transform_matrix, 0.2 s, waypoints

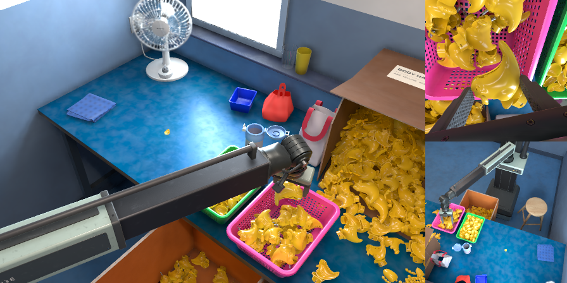R 930 -304 134, 33 12 -93, -29 96 2, 78. Camera 165 -649 1065, 56 48 -67, 65 -76 -1
matrix: -0.897 -0.288 0.334 0.930 -0.263 0.957 0.119 -0.304 -0.354 0.019 -0.935 0.134; gripper: 0.078

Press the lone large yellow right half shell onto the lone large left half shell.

matrix: -0.897 -0.288 0.334 0.930 -0.263 0.957 0.119 -0.304 -0.354 0.019 -0.935 0.131; gripper: 0.071
